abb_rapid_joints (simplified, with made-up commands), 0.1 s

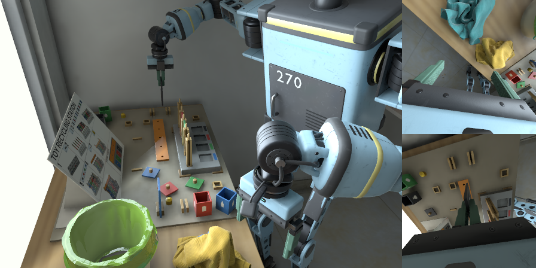R joints 88 116 -93 109 -89 70 -67, 198 -635 216, 2 -1 -100, -86 51 -2, 5. L joints 92 37 -74 86 80 -98 47, 535 227 269, 0 0 -100, 0 -100 0, 110. Torso joints 490. Base. Camera 908 465 771, -55 -64 -54, -76 65 1
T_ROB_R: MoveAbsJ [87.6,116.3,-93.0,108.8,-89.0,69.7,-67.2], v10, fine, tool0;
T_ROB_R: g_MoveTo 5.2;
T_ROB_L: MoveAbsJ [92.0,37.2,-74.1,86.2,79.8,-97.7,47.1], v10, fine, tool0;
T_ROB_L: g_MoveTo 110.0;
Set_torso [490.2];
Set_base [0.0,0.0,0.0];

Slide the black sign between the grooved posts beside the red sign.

T_ROB_R: MoveAbsJ [87.5,118.2,-88.0,118.4,-89.0,74.0,-59.1], v400, fine, tool0;
T_ROB_R: g_MoveTo 0.2;
T_ROB_L: MoveAbsJ [92.1,37.2,-74.1,86.3,79.8,-97.8,47.1], v10, fine, tool0;
Set_base [-0.2,-0.1,0.0];
